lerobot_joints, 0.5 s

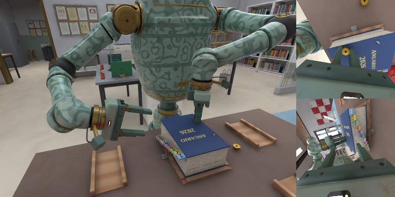R joints -5 57 -5 99 -77 86 -30, 347 -275 154, 8 95 -31, -2 -31 -95, 65. L joints 87 1 -110 101 102 -85 6, 324 -54 104, 0 -1 -100, 84 -54 1, 22. Torso joints 380. Base. Camera 714 -401 403, -86 33 -40, 37 93 -3
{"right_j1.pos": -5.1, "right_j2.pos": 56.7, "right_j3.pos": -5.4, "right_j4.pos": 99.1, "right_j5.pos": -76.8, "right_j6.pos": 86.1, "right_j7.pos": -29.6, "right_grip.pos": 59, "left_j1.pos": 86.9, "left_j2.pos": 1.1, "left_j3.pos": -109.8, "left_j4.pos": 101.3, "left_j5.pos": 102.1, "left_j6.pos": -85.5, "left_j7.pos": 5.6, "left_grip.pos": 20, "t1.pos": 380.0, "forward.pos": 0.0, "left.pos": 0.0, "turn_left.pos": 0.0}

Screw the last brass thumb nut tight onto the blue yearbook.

{"right_j1.pos": -4.9, "right_j2.pos": 56.5, "right_j3.pos": -5.7, "right_j4.pos": 98.8, "right_j5.pos": -77.0, "right_j6.pos": 86.2, "right_j7.pos": -29.7, "right_grip.pos": 59, "left_j1.pos": 82.1, "left_j2.pos": 2.5, "left_j3.pos": -105.4, "left_j4.pos": 101.1, "left_j5.pos": 101.0, "left_j6.pos": -92.5, "left_j7.pos": -57.1, "left_grip.pos": 11, "t1.pos": 381.5, "forward.pos": 0.0, "left.pos": 0.1, "turn_left.pos": 0.0}
